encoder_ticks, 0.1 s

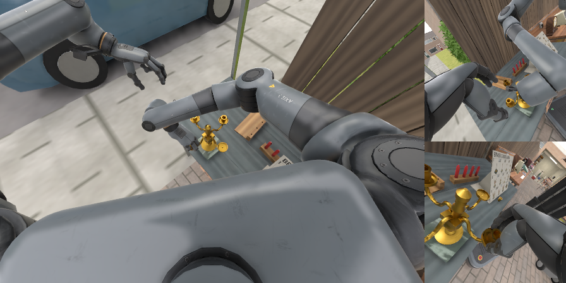R joints 71 8 -92 77 98 -99 -136, 394 38 207, 1 -4 -100, -76 -65 2, 34, tips 17 22 124, 26 72 125, 6 72 125, -13 40 66. L joints 74 63 -69 85 140 -72 -59, 553 128 447, -26 -19 -95, 0 98 -20, 67, tips 17 -5 124, 27 -88 125, 6 -88 125, -13 -41 67. Torso joints 843. Base. Head -11 66. Camera 109 -12 834, 40 -8 -91, -19 -98 0
2856,2142,1005,2919,3159,926,496,34,17,22,124,26,72,125,6,72,125,-13,40,66,2886,2764,1263,3013,3646,1227,1378,67,17,-5,124,27,-88,125,6,-88,125,-13,-41,67,843,0,0,2048,1922,2799

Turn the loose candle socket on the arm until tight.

2856,2141,1005,2919,3159,926,498,26,17,27,124,26,68,125,6,68,125,-13,40,66,2886,2765,1263,3014,3646,1227,1378,67,17,-5,124,27,-88,125,6,-88,125,-13,-41,67,843,0,0,2048,1922,2799
